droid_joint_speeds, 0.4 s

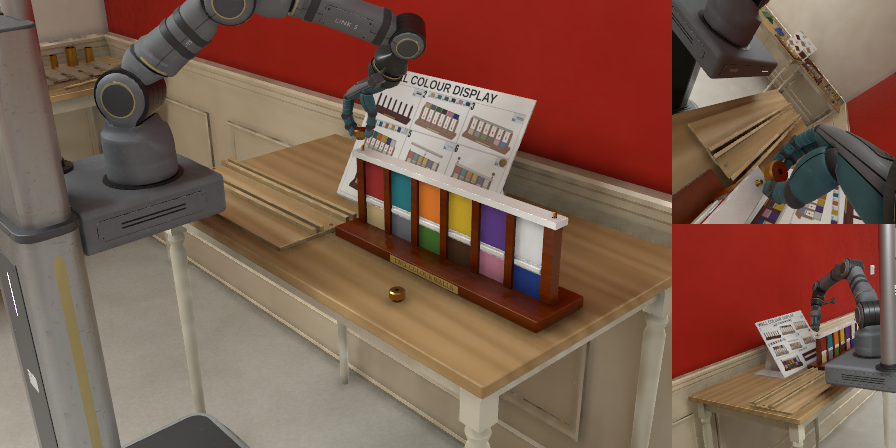R joints 51 43 18 72 15 92 -134, 420 -208 991, 0 0 -100, -13 99 0, 20, tips 13 22 104, 20 55 105, 6 54 105. Torso joints 579. Base. Camera -530 -1346 1461, 56 72 -41, 78 -63 -5

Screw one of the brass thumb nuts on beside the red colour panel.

[0.00, 0.04, -0.01, -0.01, -0.02, -0.02, -0.03, 0.93, 0.000, 0.000, 0.000, 0.000, 0.000, 0.000, 0.000, 0.000, 0.000, 0.000, 0.000, 0.000, 0.000]
